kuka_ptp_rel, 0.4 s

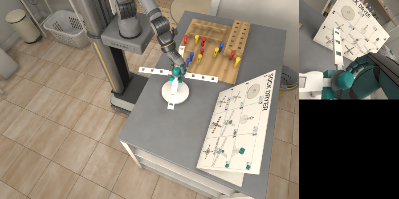R joints 48 12 12 108 6 24 -15, 452 -265 1041, -2 -1 -100, 89 -46 -1, 44, tips 13 11 105, 18 67 105, 3 67 105. Torso joints 586. Base. Camera 595 -787 1717, -26 43 -87, 91 40 -7

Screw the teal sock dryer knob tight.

PTP_REL {A1 12.24, A2 15.11, A3 10.93, A4 -18.19, A5 7.05, A6 27.43, A7 -46.63}
GRIP(33.2)
SET_thumb({thumb_x 0.0, thumb_y 5.8, thumb_z 0.0})
SET_index({index_x 0.0, index_y -4.8, index_z 0.0})
SET_middle({middle_x -0.2, middle_y -4.3, middle_z 0.3})
